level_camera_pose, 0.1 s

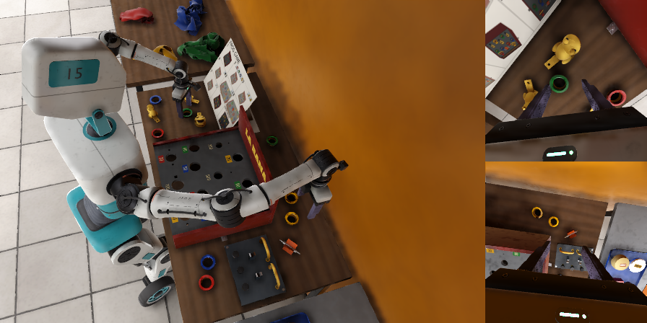R 285 1078 555, 0 100 0, 29 0 -96, 80. L -206 1333 1193, 0 100 0, -34 0 -94, 80. Base. Camera 1400, 5 83 56, 100 -6 0
R571770389500600500529500404080 L448833548500600500466500406080 B500500500

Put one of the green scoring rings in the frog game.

R571769389 L448836549500600500461500408080
